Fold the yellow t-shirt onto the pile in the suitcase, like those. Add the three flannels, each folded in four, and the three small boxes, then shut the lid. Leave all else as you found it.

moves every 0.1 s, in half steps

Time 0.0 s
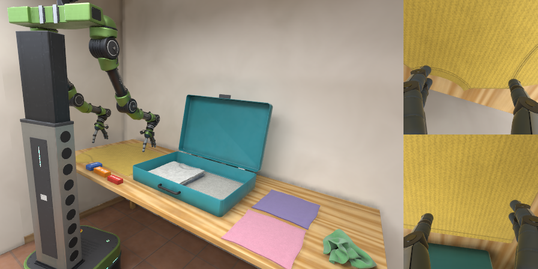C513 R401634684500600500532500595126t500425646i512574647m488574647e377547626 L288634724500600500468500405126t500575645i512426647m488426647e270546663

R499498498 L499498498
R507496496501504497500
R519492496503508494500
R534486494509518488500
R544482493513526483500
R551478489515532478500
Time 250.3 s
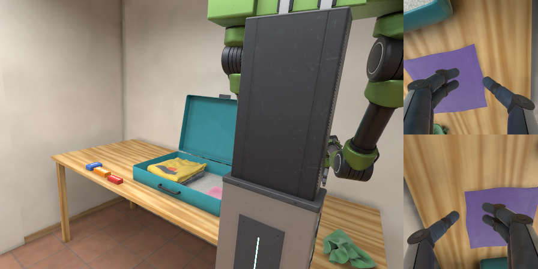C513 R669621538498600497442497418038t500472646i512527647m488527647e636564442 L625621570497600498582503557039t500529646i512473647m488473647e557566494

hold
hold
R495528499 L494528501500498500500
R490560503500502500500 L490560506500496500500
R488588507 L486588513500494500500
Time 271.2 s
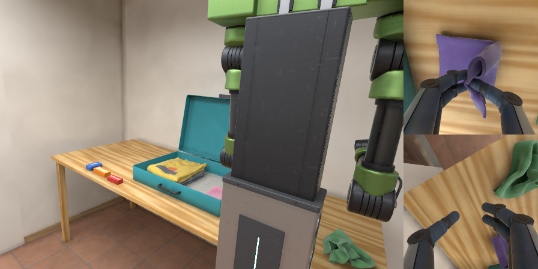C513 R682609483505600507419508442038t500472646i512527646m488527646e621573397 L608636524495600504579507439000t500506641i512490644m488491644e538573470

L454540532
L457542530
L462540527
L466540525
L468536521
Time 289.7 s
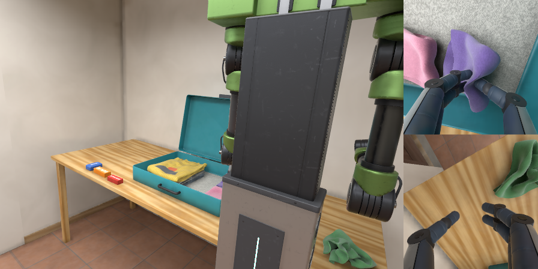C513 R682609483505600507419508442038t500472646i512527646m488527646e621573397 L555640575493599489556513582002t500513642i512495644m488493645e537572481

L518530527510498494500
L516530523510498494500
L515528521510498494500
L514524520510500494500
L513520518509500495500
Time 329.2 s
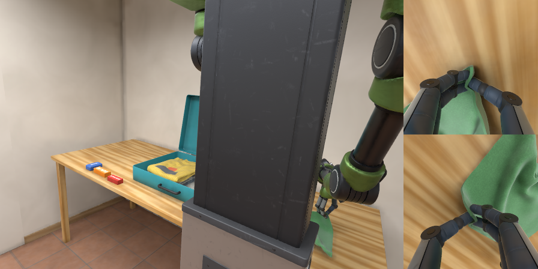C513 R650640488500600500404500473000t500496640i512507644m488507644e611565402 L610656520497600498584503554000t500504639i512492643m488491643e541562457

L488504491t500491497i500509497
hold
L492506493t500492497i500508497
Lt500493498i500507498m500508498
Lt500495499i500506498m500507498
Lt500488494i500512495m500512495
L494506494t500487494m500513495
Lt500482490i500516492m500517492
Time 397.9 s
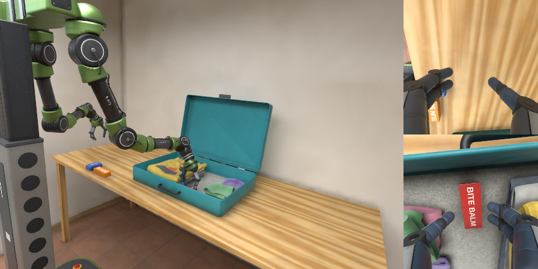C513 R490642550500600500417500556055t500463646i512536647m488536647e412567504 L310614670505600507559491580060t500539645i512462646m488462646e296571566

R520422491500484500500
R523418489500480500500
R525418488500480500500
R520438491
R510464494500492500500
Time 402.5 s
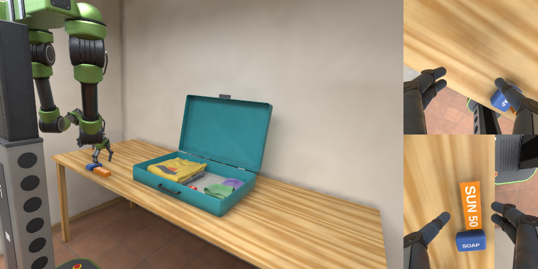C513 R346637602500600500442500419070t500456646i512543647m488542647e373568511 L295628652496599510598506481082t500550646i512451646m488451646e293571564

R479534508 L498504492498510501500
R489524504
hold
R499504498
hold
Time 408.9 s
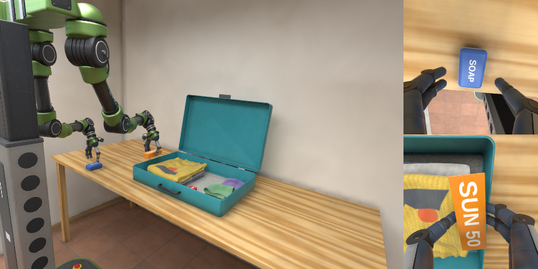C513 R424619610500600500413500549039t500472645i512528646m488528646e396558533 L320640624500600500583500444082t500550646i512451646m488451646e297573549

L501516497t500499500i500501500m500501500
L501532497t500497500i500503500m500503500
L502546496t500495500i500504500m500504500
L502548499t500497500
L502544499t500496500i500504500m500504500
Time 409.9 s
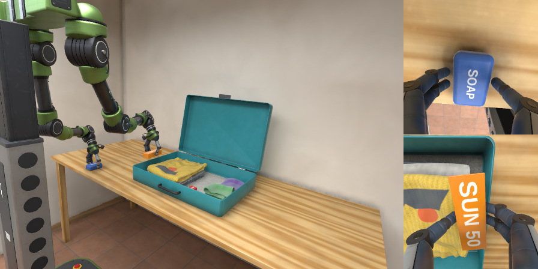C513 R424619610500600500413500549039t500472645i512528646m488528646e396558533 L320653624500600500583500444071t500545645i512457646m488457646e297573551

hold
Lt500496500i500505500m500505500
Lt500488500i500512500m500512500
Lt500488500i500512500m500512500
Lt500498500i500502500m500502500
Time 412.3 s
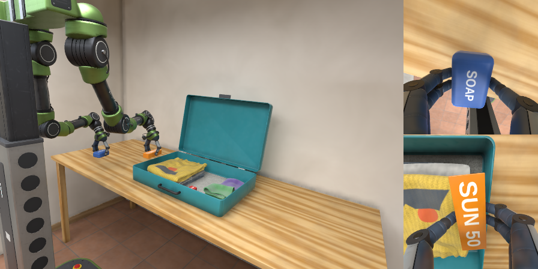C513 R424619610500600500413500549039t500472645i512528646m488528646e396558533 L336628623499600500593501464054t500536645i512464646m488464646e296573545

L576450495499494498500
L574458496499496498500
L565466497
L555472496
L539480496
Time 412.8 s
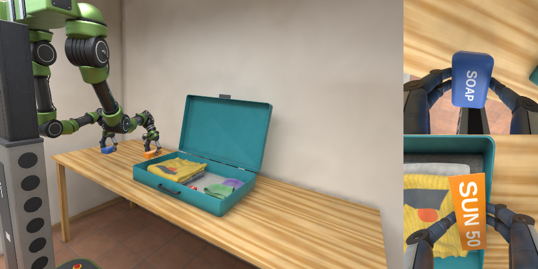C513 R425619610500600500413500549039t500472645i512528646m488528646e396558533 L349621622500600500594500467054t500536645i512464646m488464646e298573549

hold
hold
hold
hold
hold
B502496500
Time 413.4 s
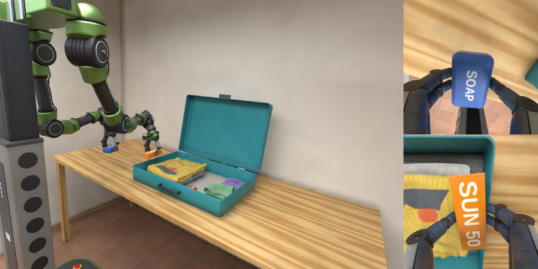C513 R425619610500600500413500549039t500472645i512528646m488528646e395558533 L351620622500600500594500467054t500536645i512464646m488464646e299573549

B506488500
B511478500
Rt500517495m500484495 B516469500
B520461500
B524454500
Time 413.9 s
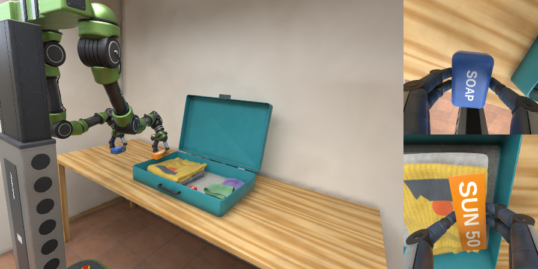C513 R441619608500600500413500549039t500472645i512528646m488528646e410558531 L367620620500600500594500467054t500536645i512464646m488464646e313573548

B527448500
B529443500
B530440500
B531438501
B532437501
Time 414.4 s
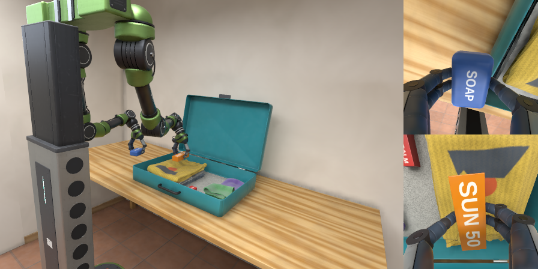C513 R475619604500600500412500548039t500472645i512528646m488528646e443558527 L401620616500600500594500467054t500536645i512464646m488464646e346573544

B532438500
B531440500
B529443500
B527448500
B524454500
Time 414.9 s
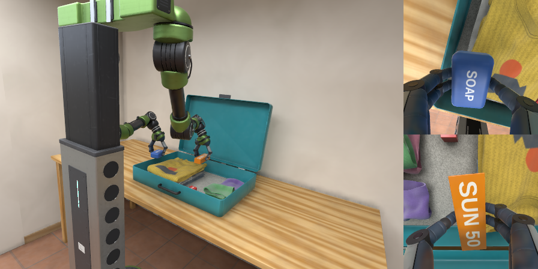C513 R509619600500600500413500548039t500472645i512528646m488528646e477558523 L435620612500600500594500467054t500536645i512464646m488464646e380573540

B520461500
B515469500
B511478500
B507486500
hold
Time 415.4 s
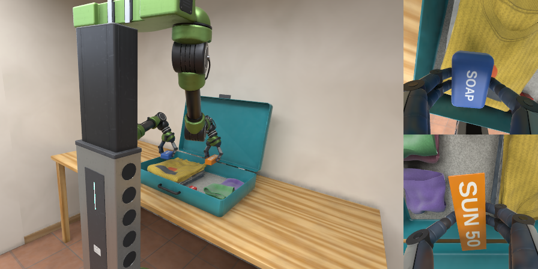C513 R524619598500600500412500548039t500472645i512528646m488528646e494558521 L450620610500600500594500467054t500536645i512464646m488464646e397573537

hold
hold
hold
hold
hold
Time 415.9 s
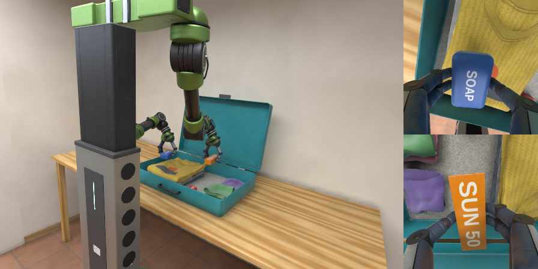C513 R523619598500600500412500548039t500472645i512528646m488528646e494558521 L449620611500600500594500467054t500536645i512464646m488464646e397573538

hold
hold
Lt500481496m500518496
hold
hold
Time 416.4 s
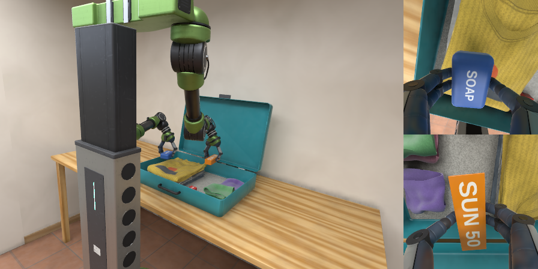C513 R523619598500600500412500548039t500472645i512528646m488528646e494558521 L449620610500600500594500467054t500536645i512464646m488464646e397573537

hold
hold
R497498495 L497498495 B501500500
R492498491 L492498491 B504499500
R487498486 L487498486 B507498500
R483498482 L483498482 B510497500
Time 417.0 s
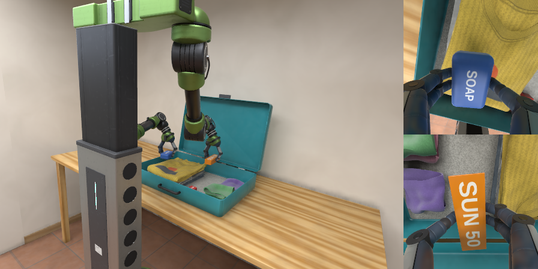C513 R523619598500600500412500548039t500472645i512528646m488528646e495559521 L449620611500600500594500467054t500536645i512464646m488464646e398573538

R481498479 L481498479 B512497500
R476498475 L476498475 B514497500
R475498473 L475498473 B513497500
R473498474 L474496476 B512497500
R477496476 L477498476 B510497500
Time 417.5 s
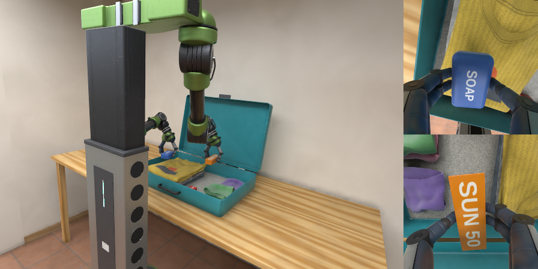C513 R524619599500600500412500548039t500472645i512528646m488528646e498562521 L450620611500600500594500467054t500536645i512464646m488464646e401573537

R482496481 L482496481 B508498500
R490498487 L487498486
hold
hold
hold
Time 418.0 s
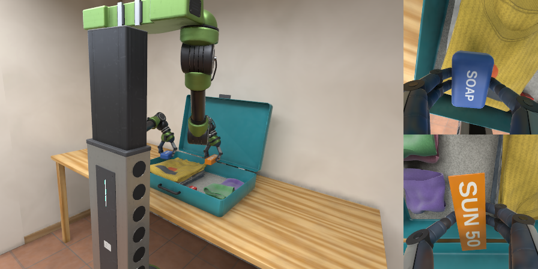C513 R523619598500600500412500548039t500472645i512528646m488528646e498563520 L449620610500600500594500467054t500536645i512464646m488464646e401573536

hold
hold
R502502499
R502516499500502500500
R503534501500506500500
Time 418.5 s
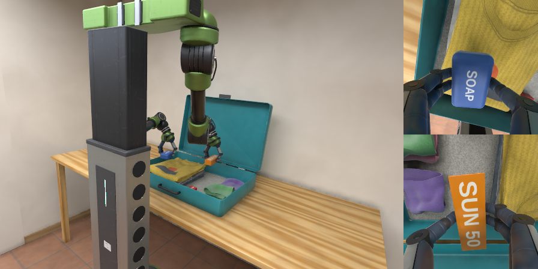C513 R523621598500600500413500549039t500472645i512528646m488528646e498563520 L449620610500600500594500467054t500536645i512464646m488464646e401573536

R506556506500510500500
R508574509500514500500
R508582509500514500500
R507584508501512502500
R505580504
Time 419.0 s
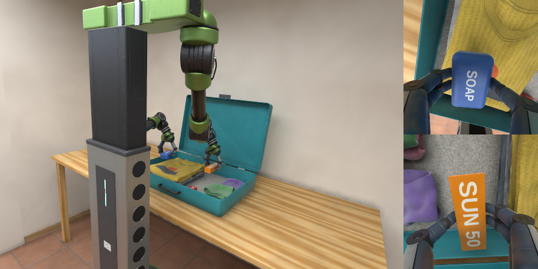C513 R524636600500600500417500556039t500472645i512528646m488528646e500560526 L449620610500600500594500467054t500536645i512464646m488464646e401573536

R503574501
R502566499
R501556497
R499542498
R499532498t500517496
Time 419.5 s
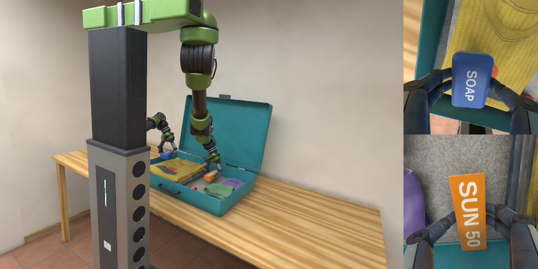C513 R525648600499600500418500557039t500472645i512528646m488528646e501555532 L449620610500600500594500467054t500536645i512464646m488464646e401573536

R499522498
R501518497
R501512497
R501510497
hold
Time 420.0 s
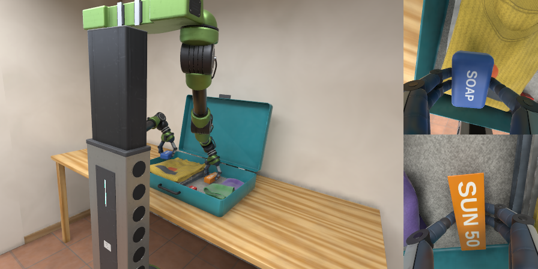C513 R525651600499600500417500556039t500471645i512527646m488527646e501553535 L449620610500600500594500467054t500536645i512464646m488464646e401573536

hold
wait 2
R499498498
R499500498t500514497i500488497m500489497
Rt500505499i500496499m500496499
Rt500499500i500501500m500501500
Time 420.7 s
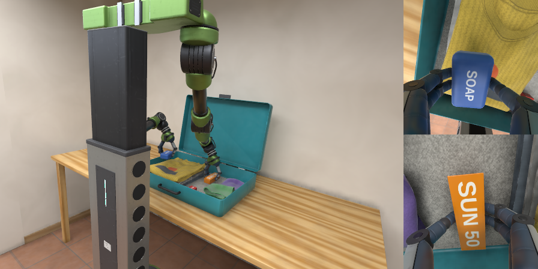C513 R525652601499600500418500557040t500470646i512528646m488528646e501552537 L449620610500600500594500467054t500536645i512464646m488464646e401573536

Rt500498500i500502500m500502500
Rt500497500i500503500m500503500
Rt500496500i500504500m500504500
Rt500496499i500505500m500504500
Rt500497500m500503501
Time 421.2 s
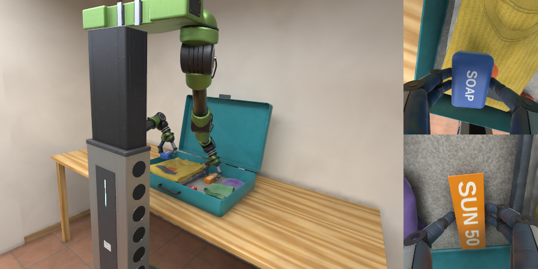C513 R525652601499600500417500556050t500465645i512532646m488532646e501552537 L449620610500600500594500467054t500536645i512464646m488464646e401573536

Rm500502501
hold
Rt500499500i500502500m500502500
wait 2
R500494496
R501490497
R501482497i500500501
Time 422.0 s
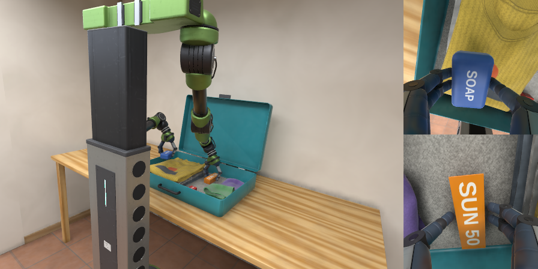C513 R525651601499600500417500556056t500463646i512536646m488536647e501552536 L449620610500600500594500467054t500536645i512464646m488464646e401573536

R501470497
R501454497
R500442496
R501450497
R500470496
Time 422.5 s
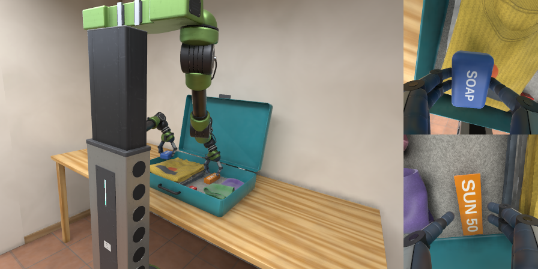C513 R525643601499600500417499556056t500463646i512536647m488536647e500557530 L449620610500600500594500467054t500536645i512464646m488464646e401573536

hold
hold
hold
hold
R503476494500496500500 L506496494
R506454487500492500500 L513496490500502500500
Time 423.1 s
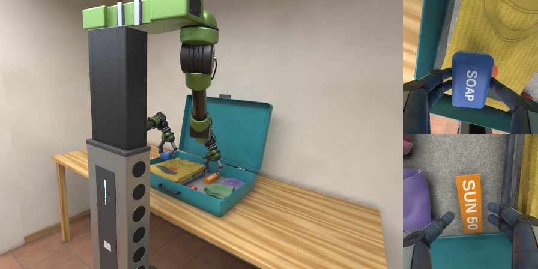C513 R525641600499600500417500556056t500463646i512536647m488536647e500557529 L449620610500600500594500467054t500536645i512464646m488464646e401573536

R513434479500486500500 L523496484
R515430470500478500500 L532496479500504500500
R522434462500470500500 L544496472500506500500
R527444454500460500500t500501500i500499500m500499500 L554496466500508500500
R533458449500456500500 L563496461500510500500
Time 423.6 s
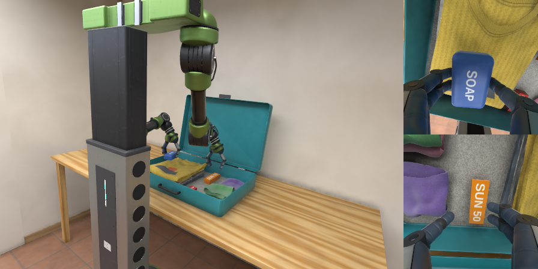C513 R529629594499600500408499540055t500463646i512536647m488536647e500564518 L457620606500600500593500463054t500536645i512464646m488464646e401573536

R535468445499452498500 L568498458500510500500
R538474443501452497500m500499500 L569498455502510499500
R537476441501452497500t500501500 L571498454502510499500t500482497i500517496
R537476441502452499500i500499500m500499500 L571500454500510500500
R535478440500452500500 L572502453499510498500
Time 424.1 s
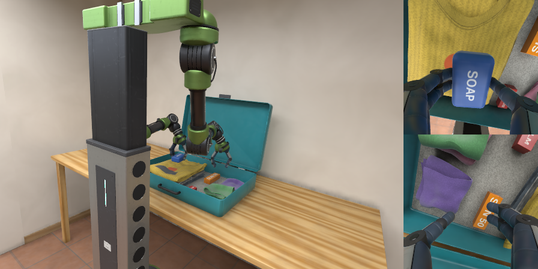C513 R536624583500600500400500508054t500464646i512535647m488535647e499570502 L470620597499600500590501457054t500537645i512465646m488465646e401573537

R533482441500452500500t500501500m500499500 L575506449499510498500
R532486440499452498500 L578508447499512498500
R529490439499452498500 L582512445499512498500
R527492435502452499500t500501500i500499500 L583516444500512500500
R525494437502452499500m500499500 L585520443500510500500
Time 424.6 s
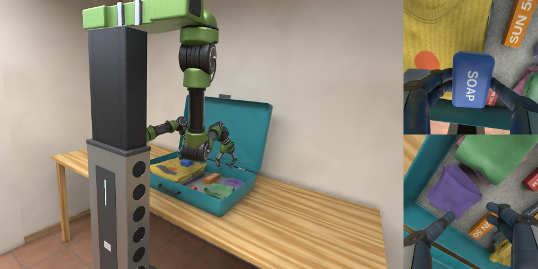C513 R542621572500600500403500475052t500465646i512534647m488534647e497573488 L486623587499600500587501450054t500537645i512465646m488465646e404573540

R525494437502452499500 L587522442501510497500
R524494438500454500500 L582522443499510498500
R521496441500454500500i500499500 L580520446499510498500
R520496447500460500500 L570516452499508498500
R516498456500468500500 L560514460501506497500
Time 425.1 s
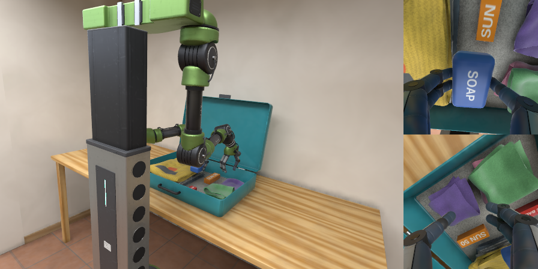C513 R546621560499600500415499447051t500465646i512533647m488534647e493573475 L502627577499600500583501445054t500537645i512465646m488465646e412573544

R512496470502480499500 L539508472
L520504483
R500498493 L507500492500502500500
hold
hold
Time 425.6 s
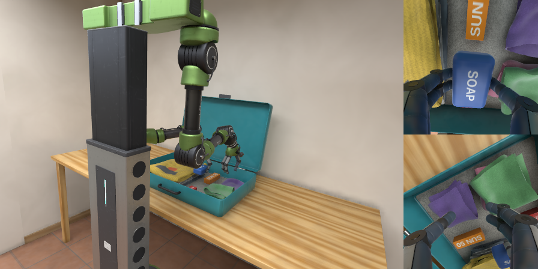C513 R548620558500600501419500442051t500465646i512533647m488534647e491573472 L506628574500600500582501443054t500537645i512465646m488465646e414572545

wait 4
R496498498
hold
hold
hold
L499514498
L501530497
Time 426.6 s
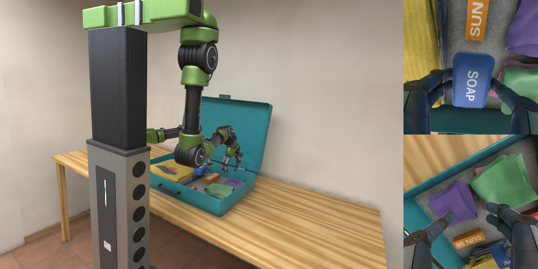C513 R547620558500600500419500442051t500465646i512533647m488534647e491573472 L506628574500600500582501443054t500537645i512465646m488465646e414572545

L502550496
L504564495
L504568495
L502568496
L501564497
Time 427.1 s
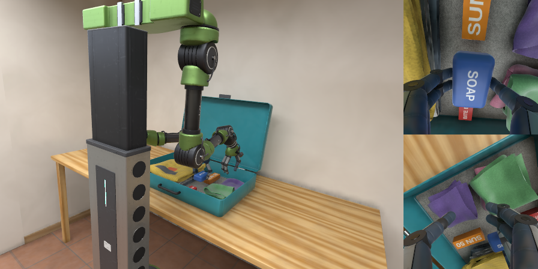C513 R547620558500600500419500442051t500465646i512533647m488534647e491573472 L507640574499600500582501443054t500537645i512465646m488465646e416572545

L499558498
L496546498
L497532499
L497522499
L499518498
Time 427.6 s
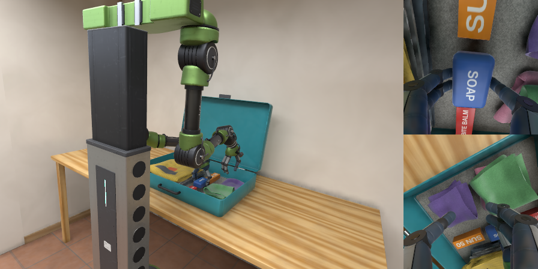C513 R547620558500600500419500442051t500465646i512533647m488534647e491573472 L507649574499600500582501443054t500537645i512465646m488465646e418572546

L499514498
L499510498
hold
hold
L497500499
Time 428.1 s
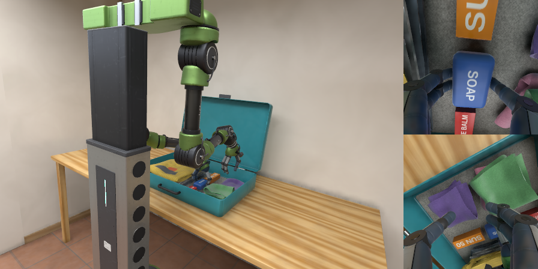C513 R547620558500600500419500442051t500465646i512533647m488534647e491573472 L507652573500600500582500443054t500537645i512465646m488465646e418572546

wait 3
L499500498
L499502498t500485497i500512498m500513497
Lt500495500i500504500m500504500
Lt500501500i500499500m500499500
Lt500502500i500498500m500498500
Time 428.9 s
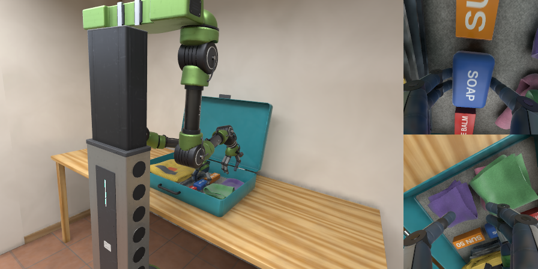C513 R547620558500600500419500442051t500465646i512533647m488534647e491573472 L507652573500600500582500443058t500538645i512464646m488464646e418572547

Lt500503500i500497500m500497500
Lt500504500i500496500m500496500
Lt500504500i500496500m500496500
hold
Lt500501500i500498500m500498500
hold
Lt500501500i500498500m500498500
hold
L497498499
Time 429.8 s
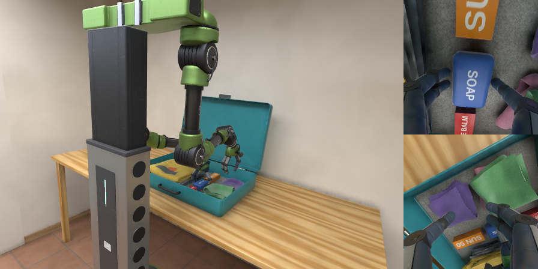C513 R547620558500600500419500442051t500465646i512533647m488534647e491573472 L507652573500600500582501443069t500544645i512458646m488458646e418572547

L497494499
L497490499
L499478498
L499464498
L500444500
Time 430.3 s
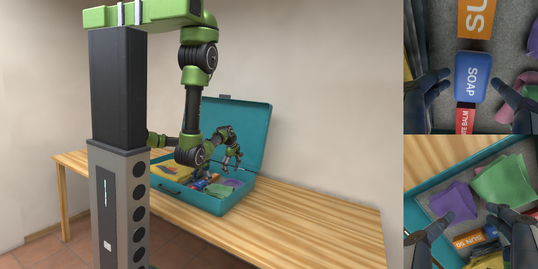C513 R547620558500600500419500442051t500465646i512533647m488534647e491573472 L507648573500600500582500443069t500544645i512458646m488457646e417572546

L497428499500498500500t500501500i500499500m500499500
L491416501500492500500
L482412501500486500500t500503500i500497500m500497500
L473418504500476500500
L465428507500466500500t500504500i500496500m500496500
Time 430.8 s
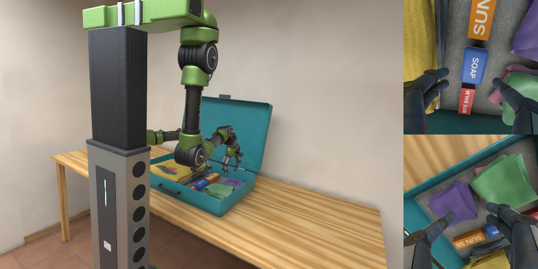C513 R547620558500600500419500442051t500465646i512533647m488534647e491573472 L504633574500600500587500450074t500546645i512455646m488455646e413573544

L455440510500458500500
L451450512500454500500t500503500i500496500m500497500
L448458514500452500500t500503500i500496500m500496500
L445466513500452500500t500503500
L445472516500452500500t500504500i500496500m500496500
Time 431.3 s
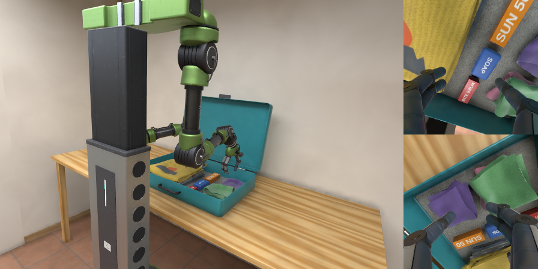C513 R547620558500600500419500442051t500465646i512533647m488534647e491573472 L495624577500600500598500480084t500551646i512450646m488450646e403573539

L445478516500452500500t500504500m500497500
L446484518500452500500t500505500i500495500m500495500
L446488518500452500500
L446490518501452502500t500505500i500495500m500495500
L450492518501454502500
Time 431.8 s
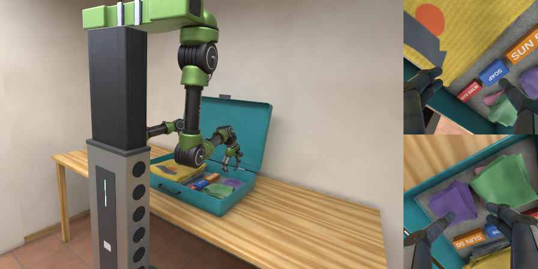C513 R547620558500600500419500442051t500465646i512533647m488534647e491573472 L484621581500600500599500512097t500558646i512444646m488444646e394573534

L463494512501468502500
L478496506502482499500
hold
hold
hold
hold
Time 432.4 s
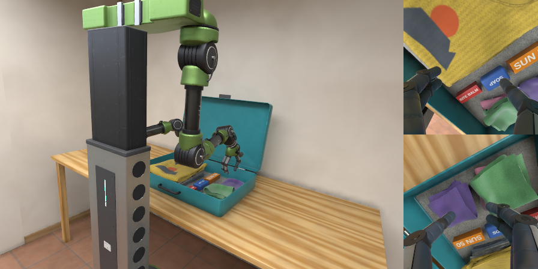C513 R547620558500600500419500442051t500465646i512533647m488534647e491573472 L481620582500600500597500523099t500559646i512443646m488443646e391572532

hold
hold
hold
L497500499
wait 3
R493508500495496503500
R487520498489492509500
R482532497481488516500
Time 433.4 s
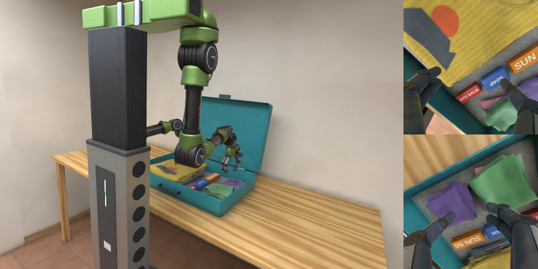C513 R547622557498600498420498441051t500465646i512533647m488534647e492573473 L481620582500600500597500523099t500559646i512443646m488443646e391572531

R479540496473484521500
R477544497470480524500 L499498498
R475548496468480525500
R475548496470480524500
R475548494474484522500
